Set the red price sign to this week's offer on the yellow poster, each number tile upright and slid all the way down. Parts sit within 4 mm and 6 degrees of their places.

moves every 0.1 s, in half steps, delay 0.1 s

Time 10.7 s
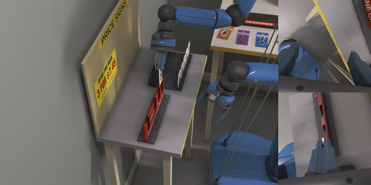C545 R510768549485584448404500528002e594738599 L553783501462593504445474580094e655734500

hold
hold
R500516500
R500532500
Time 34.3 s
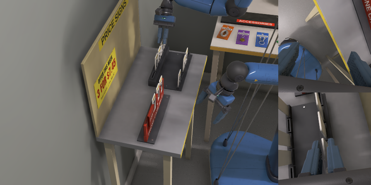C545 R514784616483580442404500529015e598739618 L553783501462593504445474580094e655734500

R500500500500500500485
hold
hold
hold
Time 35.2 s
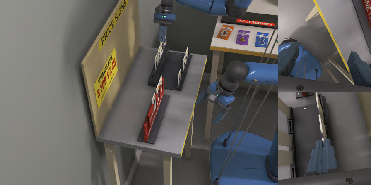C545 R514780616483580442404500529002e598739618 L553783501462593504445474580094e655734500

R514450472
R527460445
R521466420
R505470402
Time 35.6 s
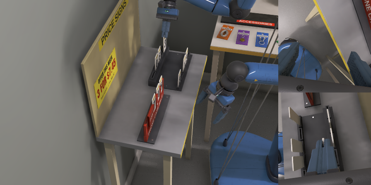C545 R518770608482580443404500529002e601740615 L553783501462593504445474580094e655734500

R493472396
R489472394
R487472395
R486472396
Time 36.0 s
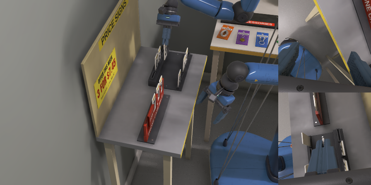C545 R516764584483580443404500529002e603741610 L553783501462593504445474580094e655734500

R484472395
R483474393
R479482394
R474490395
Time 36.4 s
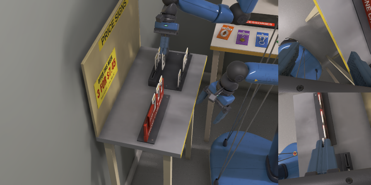C545 R513758561483580443404500529002e598740605 L553783501462593504445474580094e655734500

R470496395
R467498395
R467500395
R468500397
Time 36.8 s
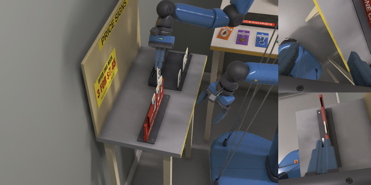C545 R506757537483580442404500529002e590736597 L553783501462593504445474580094e655734500

R468498397
R467498398
R466500396
R467502398
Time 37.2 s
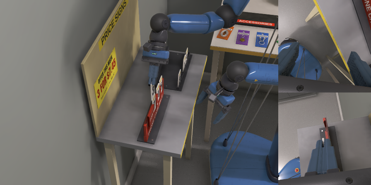C545 R500757514483580442404500529002e580730586 L553783501462593504445474580094e655734500

R472510411
R478522429
R486532461
R493534490
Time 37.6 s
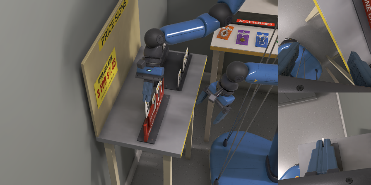C545 R494761496483580442404500528002e572720574 L553783501462593504445474580094e655734500

R498522504
hold
R500500503
hold
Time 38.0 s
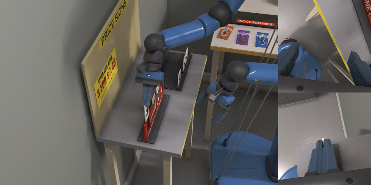C545 R494764496483580442404500529002e571719573 L553783501462593504445474580094e655734500

R500502500
R498506501
R500508503
R500510503
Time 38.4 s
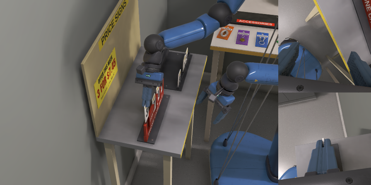C545 R494766496483580442404500529002e571719573 L553783501462593504445474580094e655734500

R500510500
R500510500
R500510500
hold
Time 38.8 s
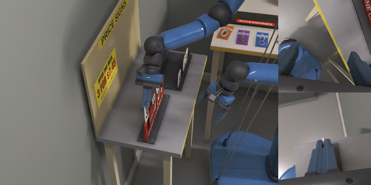C545 R494768496483580442404500529002e571719573 L553783501462593504445474580094e655734500

R500502500
hold
hold
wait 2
R500516500
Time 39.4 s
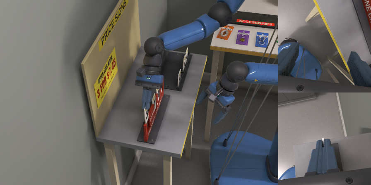C545 R494769496483580442404500529002e571719573 L553783501462593504445474580094e655734500

R500532500
R500542500
R500542500
R501538502
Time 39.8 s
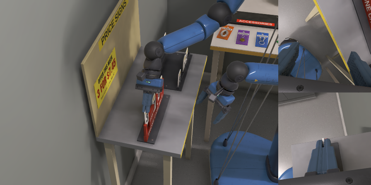C545 R494775496483580442404500529002e570719573 L553783501462593504445474580094e655734500

R503532500
R502524499
R500516500
hold
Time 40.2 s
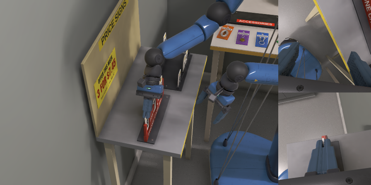C545 R494782496482580442404500529002e569717572 L553783501462593504445474580094e655734500

hold
R500502500500500500513
hold
hold
hold
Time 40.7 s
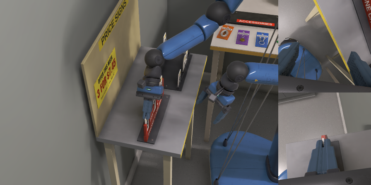C545 R494783496483580442404500529005e569717572 L553783501462593504445474580094e655734500

R500494500500500500512
R502476503
R504454509500500500540
R508432524500500500540
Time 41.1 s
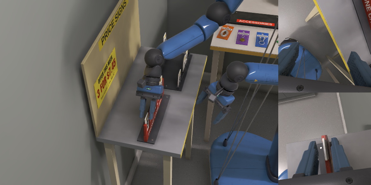C545 R494781496483580442404500529027e570718573 L553783501462593504445474580094e655734500

R514418542500500500540
R519422563500500500538
R523434578
R523442582
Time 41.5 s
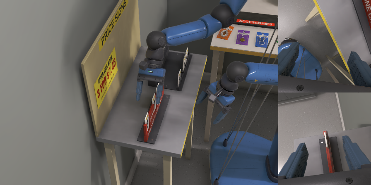C545 R496765505482580442404499529067e576725579 L553783501462593504445474580094e655734500

R523448575
R519460556
R513472538
R505486521
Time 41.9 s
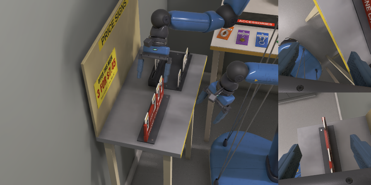C545 R501753521482580442404499529094e581731587 L553783501462593504445474580094e655734500

hold
hold
hold
hold
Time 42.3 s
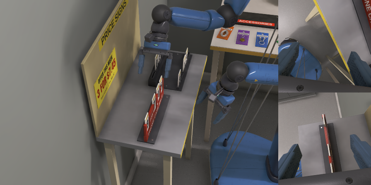C545 R502752523482580442404500529094e581731588 L553783501462593504445474580094e655734500

hold
hold
hold
hold
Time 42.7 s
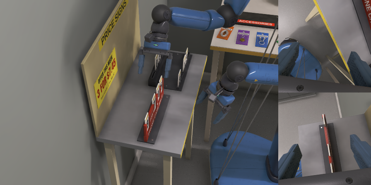C545 R502752523482580442404500529094e581731588 L553783501462593504445474580094e655734500

hold
hold
hold
hold
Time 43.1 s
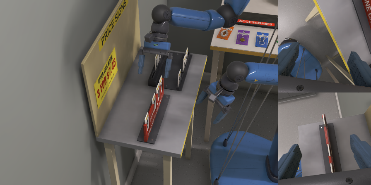C545 R502752523482580442404500529094e581731588 L553783501462593504445474580094e655734500

done
